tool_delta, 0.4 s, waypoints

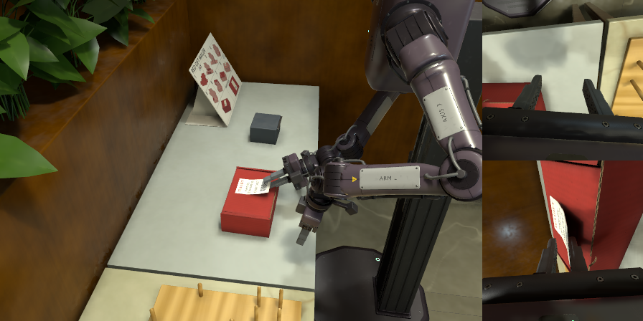R 76 918 1093, -91 41 -7, 41 91 -8, 16. L 162 887 842, -20 97 11, -34 3 -94, 60. Base. Camera 1027, -1 60 80, 100 2 0

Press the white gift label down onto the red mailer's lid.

R497504488500500500497 L500500500 B501501500
